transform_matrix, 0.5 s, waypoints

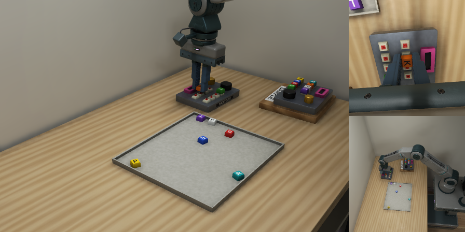R 675 -105 870, 2 1 -100, 100 -3 2, 17. Base. Camera 81 780 1318, 54 -71 -45, -79 -62 2
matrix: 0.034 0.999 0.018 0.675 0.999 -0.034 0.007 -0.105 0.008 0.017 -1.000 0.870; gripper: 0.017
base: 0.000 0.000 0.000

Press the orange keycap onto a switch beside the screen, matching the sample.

matrix: 0.034 0.999 0.035 0.674 0.999 -0.034 0.001 -0.104 0.003 0.035 -0.999 0.859; gripper: 0.007
